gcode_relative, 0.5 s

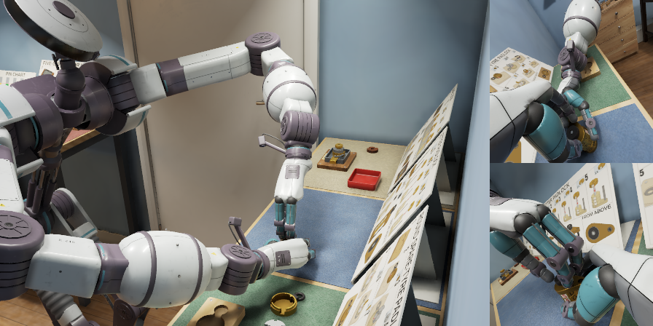R 710 127 34, -42 78 -47, 87 49 2, 28, tips 22 33 153, 29 81 154, 6 81 155. L 710 128 92, 1 -2 -100, -37 93 -2, 33, tips 22 -31 153, 33 -84 154, 9 -85 154. Camera 1203 -790 726, -51 76 -40, 84 54 -5

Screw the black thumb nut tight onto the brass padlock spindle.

T1 G91 G1 X0.0 Y0.1 Z0.0 A0.0 B0.0 C0.0 S13.4
T1 M100 (thumb) 0.2 -0.8 0.9
T1 M100 (index) -0.1 0.3 0.0
T2 G91 G1 X-0.1 Y-0.2 Z0.4 A0.1 B0.3 C26.5 S33.4
